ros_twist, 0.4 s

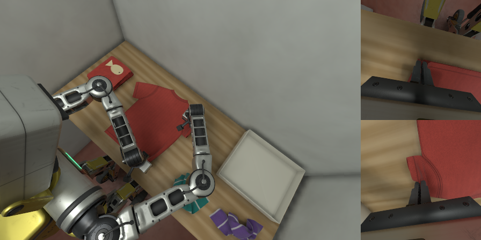R 548 -180 822, 4 -4 -100, 0 100 -4, 3. L 237 -118 804, 0 -6 -100, -1 100 -6, 4. Base. Camera 258 -257 1653, 31 17 -94, 64 -76 8

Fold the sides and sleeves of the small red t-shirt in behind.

right_twist: {linear: {x: -0.002, y: 0.061, z: 0.059}, angular: {x: -0.14, y: -0.14, z: 0.02}}
right_gripper: {position: 0.002}
left_twist: {linear: {x: 0.000, y: 0.026, z: 0.018}, angular: {x: -0.19, y: -0.01, z: 0.00}}
left_gripper: {position: 0.000}
cmd_vel: {linear: {x: 0.000, y: 0.000}, angular: {z: 0.000}}
